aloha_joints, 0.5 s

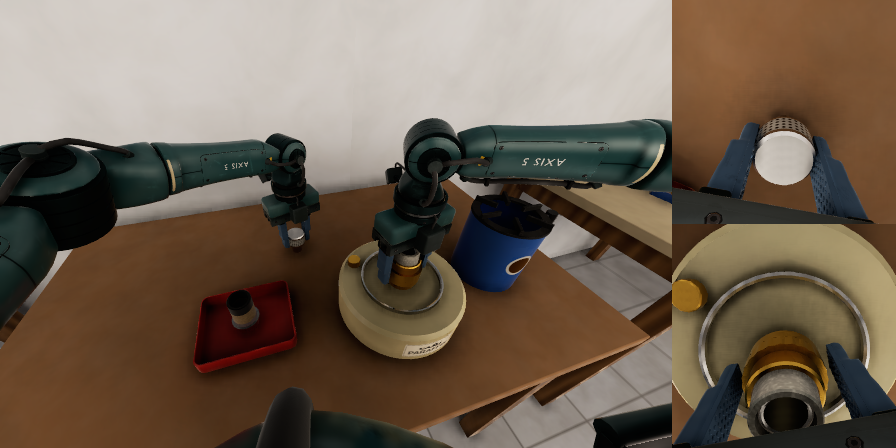R joints 105 48 -100 120 -81 87 -126, 383 -169 109, 1 -1 -100, 30 -95 1, 67. L joints 97 3 -110 56 -73 78 -106, 564 14 39, 0 0 -100, 40 -91 0, 41. Torso joints 260. Base. Head -9 39. Camera 114 -13 439, 77 -12 -63, -15 -99 0
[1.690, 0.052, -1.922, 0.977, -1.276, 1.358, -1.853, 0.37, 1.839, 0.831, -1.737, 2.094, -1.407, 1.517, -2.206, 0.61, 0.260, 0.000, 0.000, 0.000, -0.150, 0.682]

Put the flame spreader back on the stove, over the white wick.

[1.690, 0.052, -1.922, 0.977, -1.276, 1.358, -1.853, 0.28, 1.839, 0.834, -1.738, 2.095, -1.406, 1.513, -2.108, 0.43, 0.260, 0.000, 0.000, 0.000, -0.151, 0.681]
